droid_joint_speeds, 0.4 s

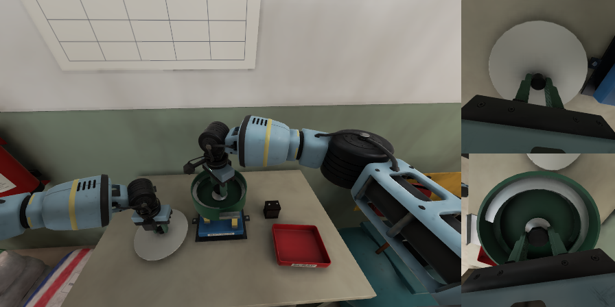R joints 101 7 -94 79 -89 87 125, 474 21 202, 1 -1 -100, 80 61 0, 38. L joints 89 48 -105 104 -104 69 -119, 421 246 47, 0 0 -100, 0 -100 0, 27. Torso joints 504. Base. Camera 118 -4 624, 80 -4 -60, -4 -100 0

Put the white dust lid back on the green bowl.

[0.00, -0.01, 0.00, -0.01, 0.00, 0.00, -0.01, 0.52, 0.00, 0.00, 0.00, 0.00, 0.00, 0.00, 0.00, 1.00, 0.000, 0.000, 0.000, 0.000]
